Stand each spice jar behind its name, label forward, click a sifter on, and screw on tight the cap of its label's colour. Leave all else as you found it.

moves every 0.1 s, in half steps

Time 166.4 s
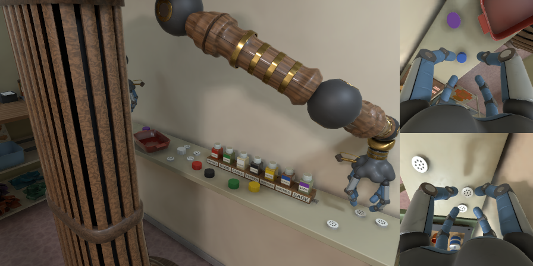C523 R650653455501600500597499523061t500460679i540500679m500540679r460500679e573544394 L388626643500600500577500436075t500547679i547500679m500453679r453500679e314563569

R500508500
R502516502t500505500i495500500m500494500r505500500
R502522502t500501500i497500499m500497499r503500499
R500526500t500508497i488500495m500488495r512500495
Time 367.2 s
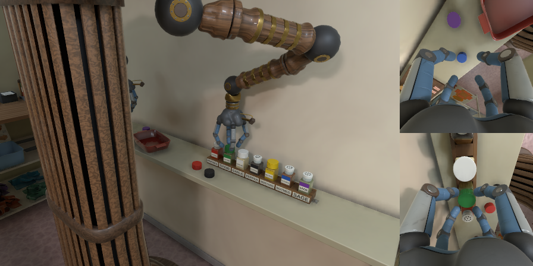C523 R536638543500600500401500487055t500463679i537500679m500537679r463500679e593517471 L388626643500600500577500436075t500547679i547500679m500453679r453500679e314562569

R500498496500432502500
R502500496500460502500
R500500496500484500500
R500498498
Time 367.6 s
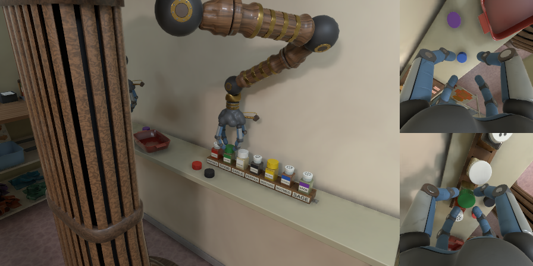C523 R536638542500600499412499453055t500463679i537500679m500537679r463500679e592512475 L388626643500600500577500436075t500547679i547500679m500453679r453500679e314563569

R500498498500500500500
hold
hold
R500508496t500503500i496500500m500496500r504500500
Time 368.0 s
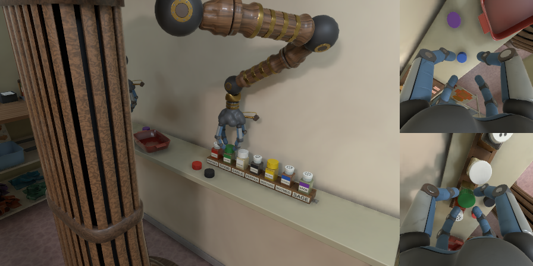C523 R536638543500600499412499452055t500463679i537500679m500537679r463500679e592512475 L388626643500600500577500436075t500547679i547500679m500453679r453500679e314563569

R500514496t500505500i495500500m500495500r505500500
R500512498t500505500i495500500m500495500r505500500
R500508498t500505500i495500500m500494500r506500500
Rt500505500i495500500m500499500r505500500
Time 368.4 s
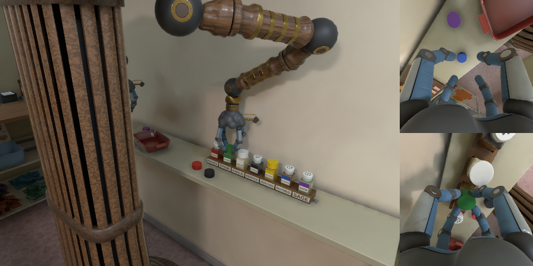C523 R536641543500600499412499453044t500468679i532500679m500532679r468500679e592514475 L388626643500600500577500436075t500547679i547500679m500453679r453500679e314563569

Rt500505500i499500500r501500500
Rt500506497i490500495m500489495r510500495
R500502496502504500500t500512494i480500490m500478490r520500490
R500502496502524500500t500517490i473500485m500471485r527500485
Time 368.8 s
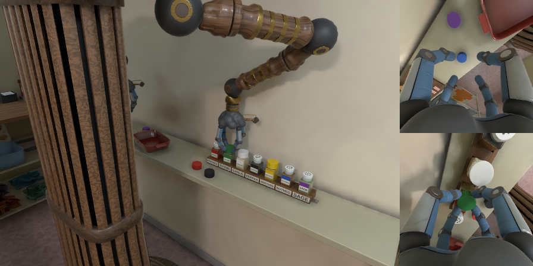C523 R536641543500600500411499454041t500471679i531500679m500531679r470500679e592514475 L388626643500600500577500436075t500547679i547500679m500453679r453500679e314563569

R500502496500548500500e500524486
R499502496500574500500m500473486
R500502498500594500500r525500487
R500502496500600500500i474501487
